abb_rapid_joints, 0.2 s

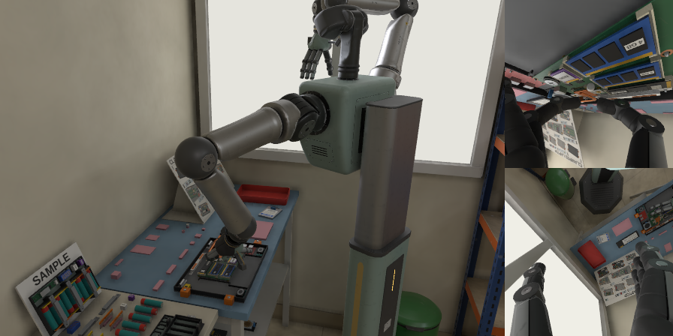R joints -1 147 59 121 -84 73 70, 292 -179 603, 0 0 -100, 0 100 0, 126, tips 0 -75 145, 23 74 147, 0 74 147, -23 74 147. L joints 28 88 -117 128 41 -20 -33, 282 343 36, 64 -20 -75, 24 97 -6, 20, tips 0 20 129, 23 -103 129, 0 -18 131, -23 -102 129. Torso joints 816. Base. Camera -660 1139 790, 66 -67 -34, -71 -71 0
T_ROB_R: MoveAbsJ [-0.7,146.7,59.5,120.8,-84.2,73.2,69.6], vmax, fine, tool0;
T_ROB_R: g_MoveTo 126.1;
T_ROB_R: Set_thumb [0.0,-75.3,145.1];
T_ROB_R: Set_index [23.0,73.7,146.7];
T_ROB_R: Set_middle [0.0,73.6,146.7];
T_ROB_R: Set_ring [-23.0,73.6,146.7];
T_ROB_L: MoveAbsJ [28.2,88.1,-116.5,127.8,41.0,-19.8,-33.0], vmax, fine, tool0;
T_ROB_L: g_MoveTo 20.5;
T_ROB_L: Set_thumb [0.0,20.0,129.2];
T_ROB_L: Set_index [23.0,-102.5,129.1];
T_ROB_L: Set_middle [0.0,-18.2,130.7];
T_ROB_L: Set_ring [-23.0,-102.5,128.9];
Set_torso [816.4];
Set_base [0.0,0.0,0.0];

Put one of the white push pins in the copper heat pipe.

T_ROB_L: MoveAbsJ [28.2,88.0,-116.4,127.8,41.0,-19.9,-33.4], vmax, fine, tool0;
T_ROB_L: Set_thumb [0.0,19.6,129.0];
T_ROB_L: Set_index [23.0,-102.8,128.9];
T_ROB_L: Set_middle [0.0,-18.6,130.7];
T_ROB_L: Set_ring [-23.0,-102.3,129.0];
